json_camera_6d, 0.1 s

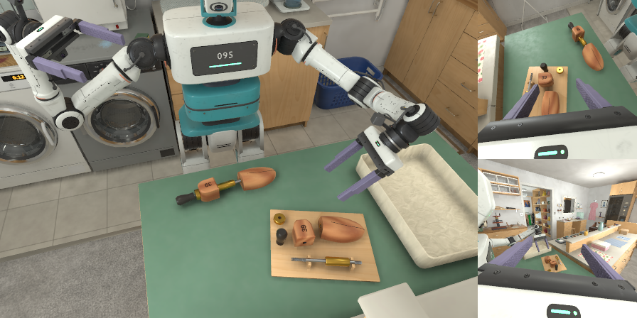R -306 -226 687, 92 34 -21, -39 76 -52, 128. L 271 63 866, -63 61 48, -14 -70 70, 96. Base. Camera 1687, 0 -68 -74
{"right": {"position": [-0.306, -0.226, 0.687], "rotation": [0.018, -0.561, -0.828, -0.394, 0.757, -0.521], "gripper": 0.128}, "left": {"position": [0.271, 0.063, 0.866], "rotation": [-0.762, -0.374, -0.529, -0.141, -0.701, 0.699], "gripper": 0.096}, "base": [0.000, 0.000, 0.000]}

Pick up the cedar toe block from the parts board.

{"right": {"position": [-0.306, -0.226, 0.687], "rotation": [0.018, -0.561, -0.828, -0.393, 0.758, -0.521], "gripper": 0.128}, "left": {"position": [0.279, 0.113, 0.882], "rotation": [-0.862, -0.326, -0.389, -0.048, -0.710, 0.702], "gripper": 0.096}, "base": [0.000, 0.000, 0.000]}
